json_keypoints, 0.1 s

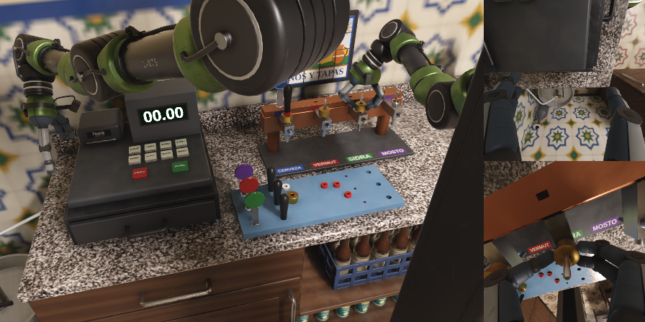R 681 -236 1077, 0 0 -100, -27 -96 0, 27, tips 0 -21 129, 12 25 130, -12 23 131. L 580 627 1149, 0 0 -100, -99 12 0, 126, tips 0 75 145, 12 -74 147, -12 -74 147. Base. Camera -289 327 1687, 79 -15 -60, -21 -98 -4
{"right": {"points": [680.4, -236.3, 1197.0, 687.1, -213.1, 1077.1, 674.4, -258.8, 1076.9], "thumb": [0.0, -20.9, 129.3], "index": [11.5, 24.6, 130.3], "middle": [-11.5, 22.6, 130.9]}, "left": {"points": [580.4, 627.4, 1269.4, 507.7, 636.2, 1149.5, 652.7, 618.5, 1149.3], "thumb": [0.0, 75.2, 145.4], "index": [11.5, -74.1, 146.5], "middle": [-11.5, -74.1, 146.5]}, "base": [0.0, 0.0, 0.000]}

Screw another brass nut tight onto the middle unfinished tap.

{"right": {"points": [681.2, -235.9, 1197.3, 688.9, -222.8, 1077.3, 674.1, -248.8, 1077.3], "thumb": [0.0, -1.9, 115.3], "index": [11.5, 7.6, 122.3], "middle": [-11.5, 3.6, 120.9]}, "left": {"points": [580.3, 627.3, 1269.3, 507.6, 636.0, 1149.4, 652.7, 618.4, 1149.2]}, "base": [0.1, 0.0, 0.000]}
